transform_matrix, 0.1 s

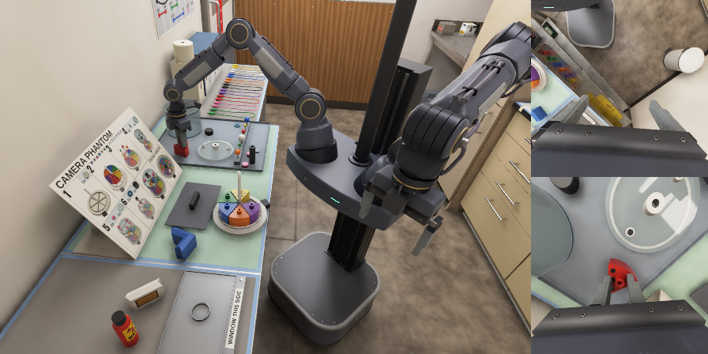R 414 -554 62, 0 0 -100, -1 100 0, 27. L 397 322 307, 0 0 -100, 0 100 0, 110. Base. Camera 854 459 758, -52 -58 -63, -76 64 4
right matrix: -1.000 -0.010 -0.005 0.414 -0.010 1.000 0.002 -0.554 0.005 0.002 -1.000 0.062; gripper: 0.027
left matrix: -1.000 0.000 -0.002 0.397 0.000 1.000 0.001 0.322 0.002 0.001 -1.000 0.307; gripper: 0.110
base: 0.000 0.000 0.000

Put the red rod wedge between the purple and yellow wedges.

right matrix: -1.000 -0.010 0.003 0.414 -0.010 1.000 0.002 -0.553 -0.003 0.002 -1.000 0.063; gripper: 0.000
left matrix: -1.000 0.000 -0.001 0.397 0.000 1.000 0.001 0.322 0.001 0.001 -1.000 0.307
